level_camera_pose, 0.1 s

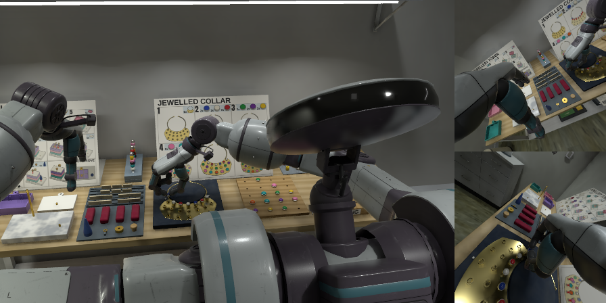R -179 751 1098, -6 100 -2, -99 -6 -14, 0, tips 24 43 134, 28 70 136, 9 56 80. L -381 544 902, 0 100 0, 18 0 -98, 119, tips 21 14 152, 30 -130 154, 6 -130 154. Base. Camera 795, 1 47 88, 100 -2 0
R455688524494600498401494486000t500500500i500500500m500500500 L405636475500600500518500402119t500500500i500500500m500500500 B500500500

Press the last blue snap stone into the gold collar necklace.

R455689525493600499401493486000t501504499i501496498
